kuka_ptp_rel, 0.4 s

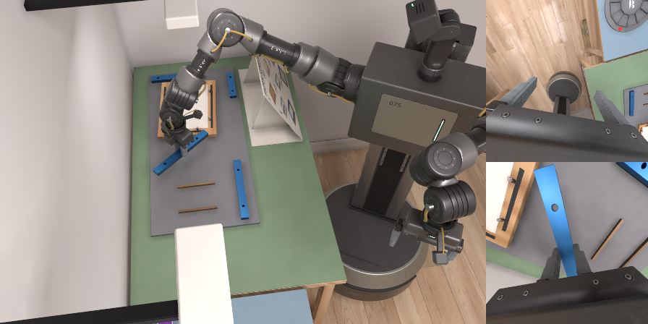R joints -23 125 -28 92 -33 30 -53, 345 -696 871, 0 1 -100, 34 94 1, 25. L joints 138 -9 -139 56 -77 69 141, 581 87 1161, 0 0 -100, 0 -100 0, 110. Torso joints 642. Base. Camera 1184 -72 2166, -54 -25 -80, -39 92 -2

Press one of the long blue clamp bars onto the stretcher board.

R: PTP_REL {A1 6.13, A2 -1.97, A3 -16.20, A4 -6.18, A5 7.09, A6 4.96, A7 -22.63}
R: GRIP(0.0)
L: PTP_REL {A1 0.00, A2 -0.10, A3 -0.08, A4 -0.07, A5 0.02, A6 0.09, A7 0.00}
